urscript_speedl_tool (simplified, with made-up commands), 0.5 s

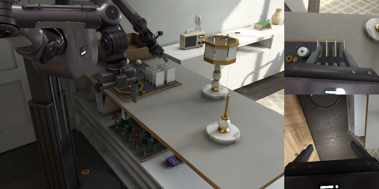R -83 473 810, 0 100 0, 88 0 47, 110. L 129 676 1722, 53 80 30, 49 0 -87, 63. Base. Camera 1594, 0 48 88, 100 1 0

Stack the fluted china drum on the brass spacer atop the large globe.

right: speedl(in_tool([0.001, 0.001, 0.000, 0.00, 0.00, 0.00]), a=5)
right: rq_move(0)
left: speedl(in_tool([-0.048, -0.246, 0.094, 0.26, 0.06, -0.32]), a=5)
left: rq_move(109)
set_base([0.000, 0.000, 0.000])
